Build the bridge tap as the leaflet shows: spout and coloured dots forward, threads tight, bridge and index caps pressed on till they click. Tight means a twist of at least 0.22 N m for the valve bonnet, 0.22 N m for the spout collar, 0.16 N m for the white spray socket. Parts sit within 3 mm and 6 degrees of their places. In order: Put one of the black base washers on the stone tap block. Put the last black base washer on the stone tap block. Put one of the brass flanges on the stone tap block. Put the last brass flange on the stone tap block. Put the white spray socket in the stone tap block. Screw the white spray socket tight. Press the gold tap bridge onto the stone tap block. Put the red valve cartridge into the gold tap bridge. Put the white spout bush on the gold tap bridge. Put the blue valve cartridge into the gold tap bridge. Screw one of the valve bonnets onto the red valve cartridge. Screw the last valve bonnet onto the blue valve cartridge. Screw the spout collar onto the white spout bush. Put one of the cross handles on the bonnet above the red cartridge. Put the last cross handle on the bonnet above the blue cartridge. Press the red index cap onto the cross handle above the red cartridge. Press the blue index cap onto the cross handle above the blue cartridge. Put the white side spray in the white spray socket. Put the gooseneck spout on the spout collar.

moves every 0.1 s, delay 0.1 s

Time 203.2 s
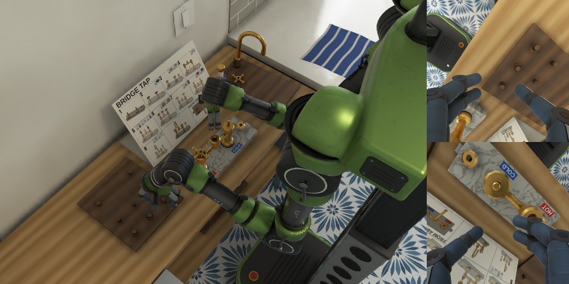C556 R502775465501600500513500401041t500471645i512528646m488528647e584746435 L459775378500600500400500509046t500532645i512469647m488470646e550752345

R521515560501502500500
R521515560501503500500
R522514560500503501500
R522514559
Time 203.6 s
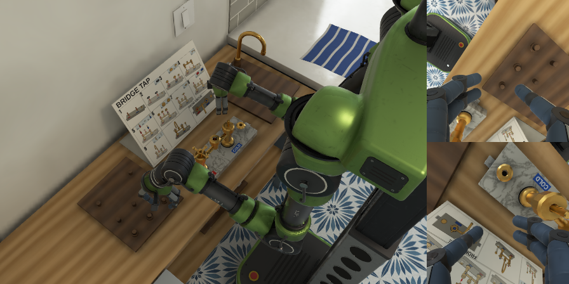C556 R509781486501600500510500401041t500471645i512528646m488528647e589747441 L459776378500600500400500509046t500532645i512469647m488470646e550752345

R522514559500502501500
R521515559501503500500
R521515559501503500500
R521514560501503500500
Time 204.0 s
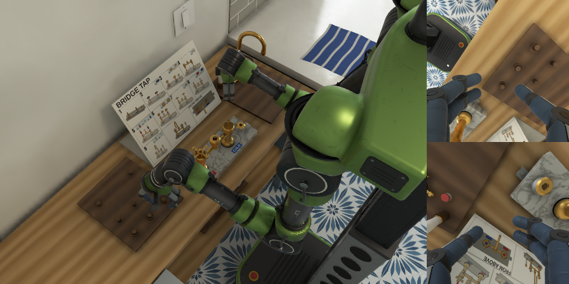C556 R516786507500600500507500400041t500471645i512528646m488528647e591747446 L459775378500600500400500509046t500532645i512469647m488470646e550752345

R521514560
R521514560501502501500
R521515559501502501500
R521515558501503501500
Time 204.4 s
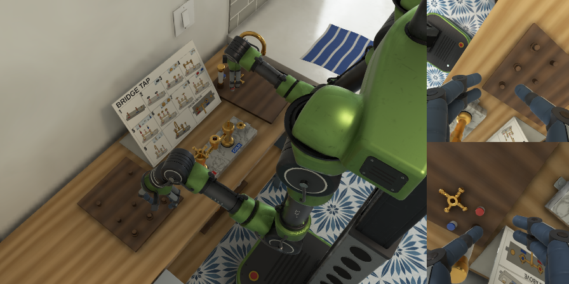C556 R522791526500600500505500400041t500471645i512528646m488528647e590745454 L459775378500600500400500509046t500532645i512469647m488470646e550752345

R519521552
R516527544500502500500
R511531527
R506530513
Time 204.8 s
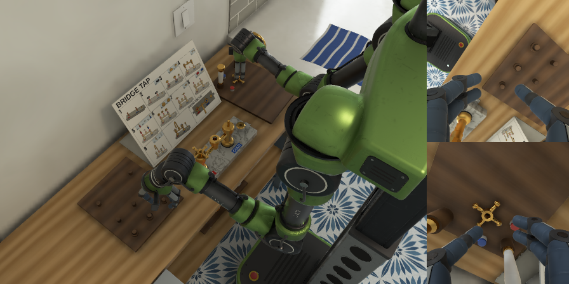C556 R528801542500600499502499400041t500471645i512528646m488528647e588742462 L459775379500600500400500509046t500532645i512469647m488470646e550752345

R502520502
hold
hold
R500500499
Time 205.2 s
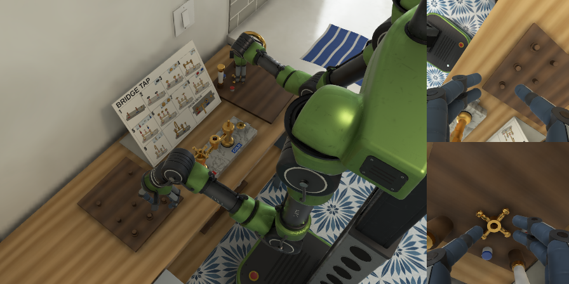C556 R528805543500600499502499400041t500471645i512528646m488528647e588742462 L459775378500600500400500509046t500532645i512469647m488470646e550752345

hold
hold
R499502500501499500500t500497500i500503500m500503500
R498505500
R498510500501499500500i500502500
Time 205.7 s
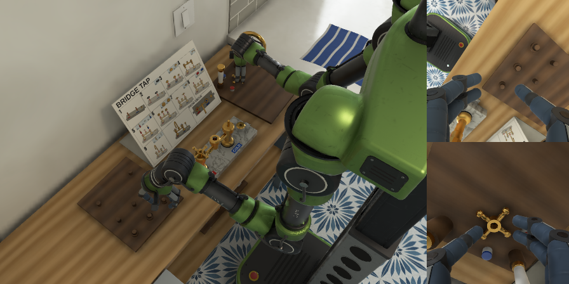C556 R528806543500600500503500400044t500469645i512530646m488530647e588742463 L459775378500600500400500509046t500532645i512469647m488470646e550752345

R500513499
R501514499
R501511499
R501506500
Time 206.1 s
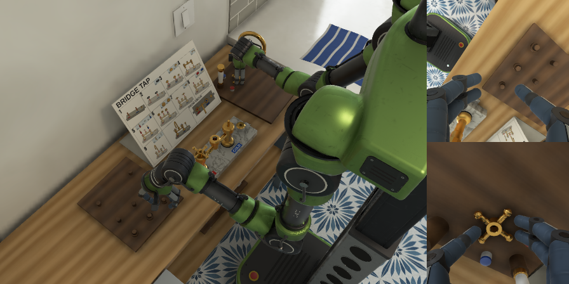C556 R527811543500600500503500400046t500468645i512531646m488531647e587742463 L459775378500600500400500509046t500532645i512469647m488470646e550752345

hold
R501500499
hold
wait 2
Rt500504500i500496500m500496500
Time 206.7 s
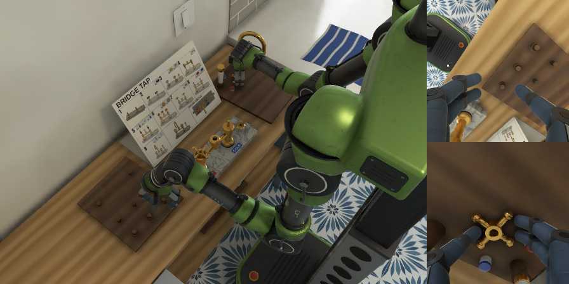C556 R528812543500600501503501400046t500468645i512531646m488531647e587742463 L459775378500600500400500509046t500532645i512469647m488470646e550752345

Rt500505500i500495500m500495500
Rm500495500
Rt500505500i500495500m500495500
Rt500505500i500496500m500495500
Rt500505500i500496500m500495500
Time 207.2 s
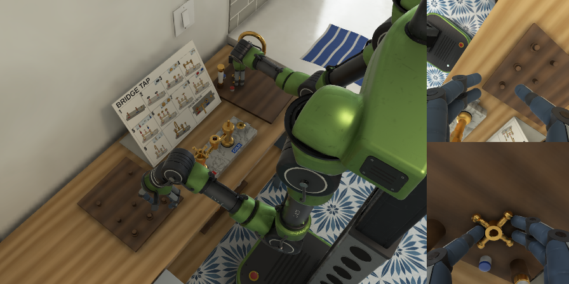C556 R528812543500600501503501400033t500475645i512524646m488525647e587742463 L459775378500600500400500509046t500532645i512469647m488470646e550752345

Rt500502500i500495500m500495500
Ri500499500m500499500
Rt500507498i500496499m500496499
Rt500512496i500493497m500493497
R501498500t500513496i500492497m500491497
R501488499i500491497m500490497
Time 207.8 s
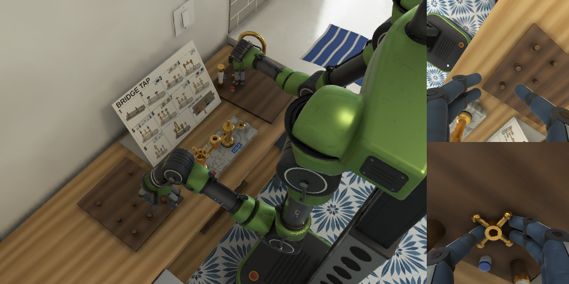C556 R528812543500600500503500400029t500477645i512523646m488523646e587742463 L459775378500600500400500509046t500532645i512469647m488470646e550752345

R500477496i500491498
R498470481500499500500
R495468464
R493469449500499500500
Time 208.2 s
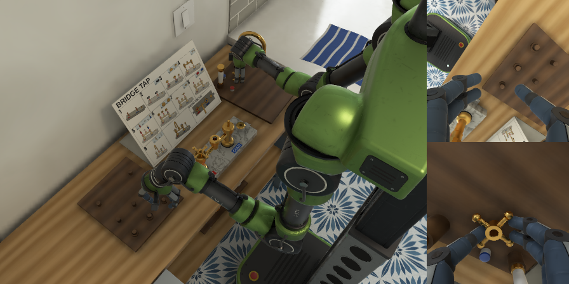C556 R527804540500600501504501400028t500477645i512522646m488523646e589744459 L459775379500600500400500509046t500532645i512469647m488470646e550752345

R492470442500499500500
R492471439500498500500
R491472438
R491472438
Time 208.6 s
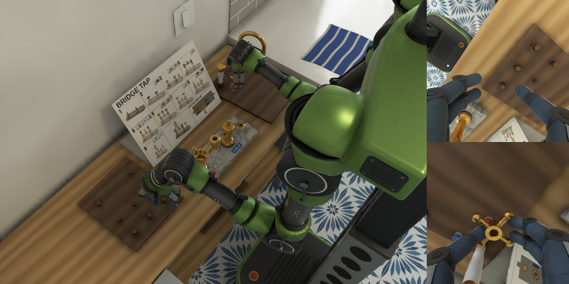C556 R523793517499600501506501400028t500477645i512522646m488523646e594748448 L459775378500600500400500509046t500532645i512469647m488470646e550752345

R491472438499499500500
R491472438
R491472438499498500500
R492472438
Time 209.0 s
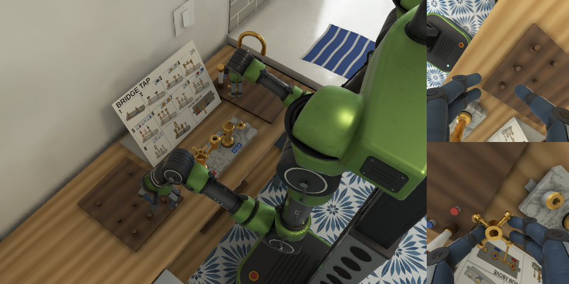C556 R520784498499600501507501400028t500477645i512522646m488523646e597750441 L459775378500600500400500509046t500532645i512469647m488470646e550752345

R491472438
R491472438500499500500
R491473438500498499500
R491473439
